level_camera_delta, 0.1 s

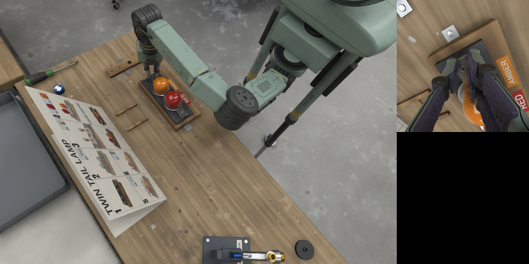R -85 780 597, 1 100 0, 99 -1 16, 14. Camera 1714, 10 90 42, 99 -11 0

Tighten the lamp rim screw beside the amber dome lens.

R497501499500440500500
